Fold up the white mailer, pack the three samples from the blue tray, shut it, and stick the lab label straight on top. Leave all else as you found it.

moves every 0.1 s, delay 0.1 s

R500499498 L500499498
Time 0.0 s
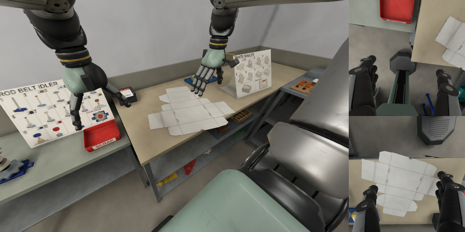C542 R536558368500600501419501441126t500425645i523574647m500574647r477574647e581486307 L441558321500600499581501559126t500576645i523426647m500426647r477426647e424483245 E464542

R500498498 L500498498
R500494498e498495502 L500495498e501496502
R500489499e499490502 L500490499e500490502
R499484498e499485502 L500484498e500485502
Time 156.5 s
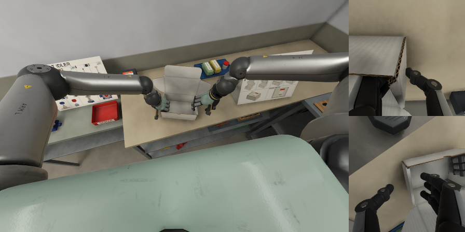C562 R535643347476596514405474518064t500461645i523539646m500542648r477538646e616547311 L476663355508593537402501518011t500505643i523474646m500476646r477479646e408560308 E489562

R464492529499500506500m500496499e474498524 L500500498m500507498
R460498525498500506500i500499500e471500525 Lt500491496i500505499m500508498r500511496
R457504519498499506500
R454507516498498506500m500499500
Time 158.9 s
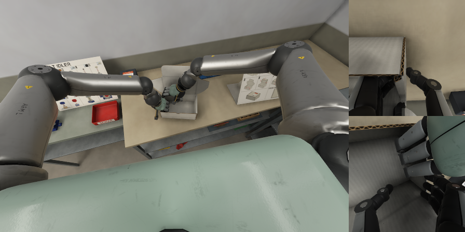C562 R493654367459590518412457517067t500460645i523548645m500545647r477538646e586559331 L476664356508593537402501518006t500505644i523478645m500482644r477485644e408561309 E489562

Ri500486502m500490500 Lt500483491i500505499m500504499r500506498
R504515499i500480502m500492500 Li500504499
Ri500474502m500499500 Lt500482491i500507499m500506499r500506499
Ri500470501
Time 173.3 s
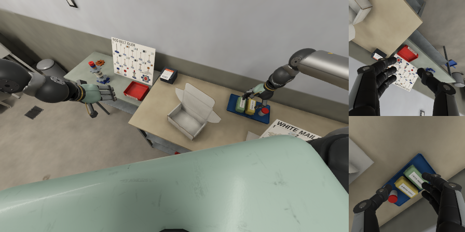C562 R622649355504600508455494589065t500458645i523541647m500541647r477541646e635549283 L414613337509585553404521482045t500532645i523469647m500470646r477470646e355543249 E489562

R549513503499511495500e496501511
R551514503499512495500e494500514
R550513504500512495500
R549513503500511495500
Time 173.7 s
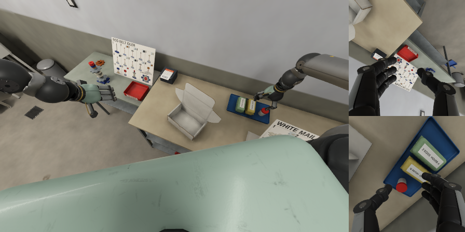C562 R647656357512599505473499596065t500458645i523541647m500541647r477541646e633550289 L414613337509585553404521482045t500532645i523469647m500470646r477470646e354543249 E489562

R545513502500510495500
R528507501500507497500
R508501500
R500498499501500499500
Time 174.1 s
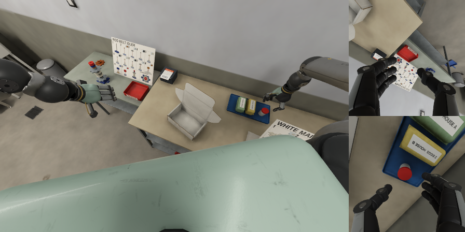C562 R660660358516599503483500599065t500458645i523541647m500541647r477541646e630552294 L414613337509585553404521482045t500532645i523469647m500470646r477470646e354543248 E489562

hold
hold
hold
hold
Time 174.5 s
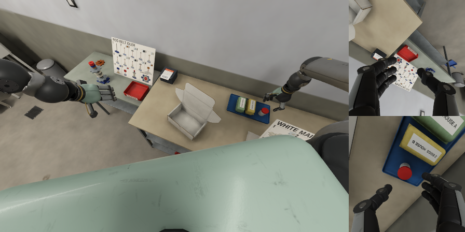C562 R660659358517598503483500598065t500458645i523541647m500541647r477541646e630552293 L414613337509585553404521482045t500532645i523469647m500470646r477470646e354543249 E489562

hold
hold
R498498498
hold
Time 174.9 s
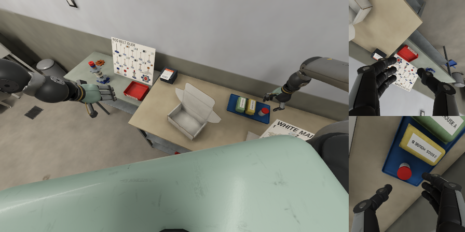C562 R660660358517598503483500598065t500458645i523541647m500541647r477541646e630552293 L414613337509585553404521482045t500532645i523469647m500470646r477470646e354543249 E489562

hold
hold
R501514497
R503529495
R503533495499500500500
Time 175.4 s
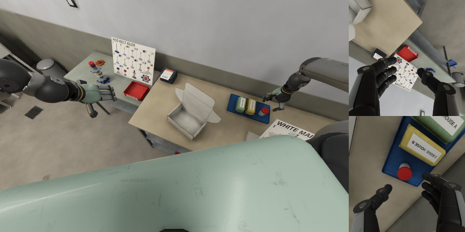C562 R660662358517598503483500598065t500458645i523541647m500541647r477541646e630553294 L414613337509585553404521482045t500532645i523469647m500470646r477470646e354543249 E489562

R501531497
R500525498
R499519498
R499508498
